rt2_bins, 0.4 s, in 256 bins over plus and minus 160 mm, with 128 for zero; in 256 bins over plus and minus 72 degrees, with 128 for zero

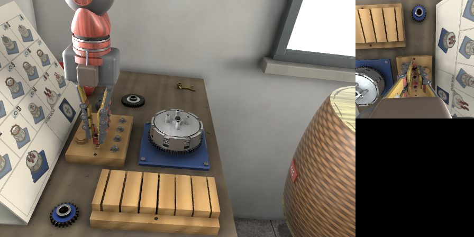R 660 111 895, 1 0 -100, 98 22 1, 14. Base. Camera 432 551 1256, 11 -83 -55, -97 -20 12

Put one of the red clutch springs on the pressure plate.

0 98 115 157 128 128 128 239 128 128 128
